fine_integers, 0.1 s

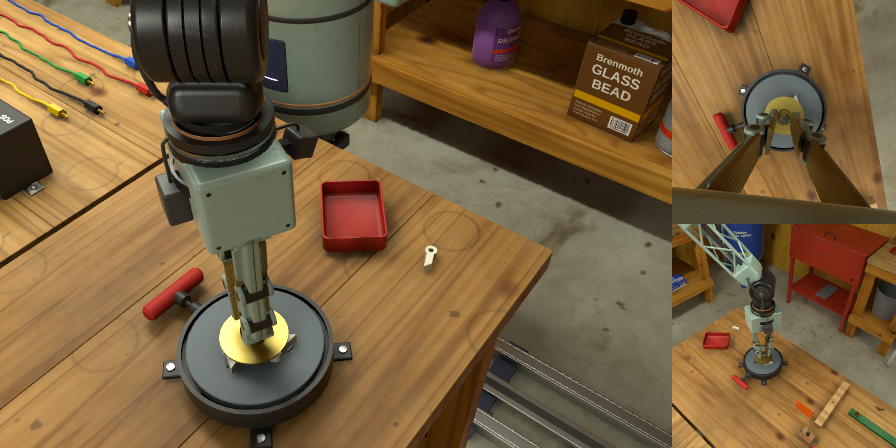R 683 508 96, 0 0 -100, 45 89 0, 26. Camera 963 853 660, -55 -45 -70, -62 78 -1
68275,50767,9610,7196,30563,28,2611

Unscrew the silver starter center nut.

68270,50791,9618,12392,28846,23,2615
